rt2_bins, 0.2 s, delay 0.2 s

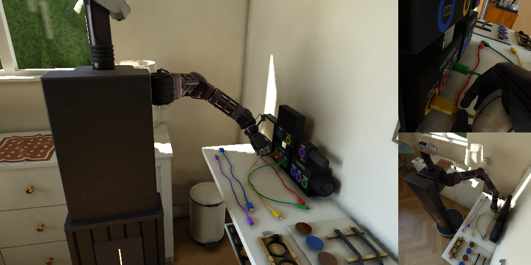R 154 -631 41, -11 -45 -89, -99 13 6, 0, tips 15 30 90, 16 47 91, 5 37 59, -8 35 52, -18 33 47. Base. Camera -788 -73 592, 89 -23 -39, -25 -97 1

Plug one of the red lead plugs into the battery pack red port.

0 136 156 142 127 129 146 238 128 128 128 128 128 128 128 128 128 128 128 129 128 128 128 128 128 128
